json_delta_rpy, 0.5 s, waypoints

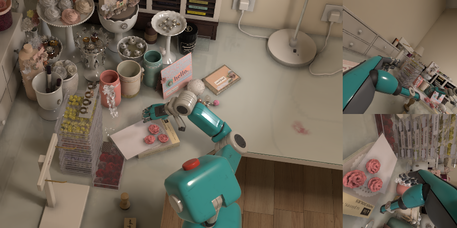R 257 -440 98, 13 -38 -91, 96 30 1, 63, tips 10 -6 82, 14 67 83, 3 68 83, -8 68 80, -18 67 69. L 320 69 180, -18 -97 16, -97 15 -17, 63, tips 10 8 81, 14 -69 82, 3 -70 83, -8 -70 80, -19 -69 68. Camera 143 682 1603, 3 -61 -79, -99 -13 6

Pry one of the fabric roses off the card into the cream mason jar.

{"right": {"position": {"x": 4.0, "y": 2.3, "z": -35.9}, "grip": 0.68, "thumb": {"thumb_x": 0.1, "thumb_y": 19.5, "thumb_z": 0.5}, "index": {"index_x": -0.1, "index_y": -11.7, "index_z": 0.4}, "middle": {"middle_x": 0.0, "middle_y": -9.1, "middle_z": 0.0}, "ring": {"ring_x": 0.0, "ring_y": -5.0, "ring_z": 0.0}, "little": {"little_x": -0.1, "little_y": -3.2, "little_z": 1.6}}, "left": {"position": {"x": -0.1, "y": -0.1, "z": -0.2}}}
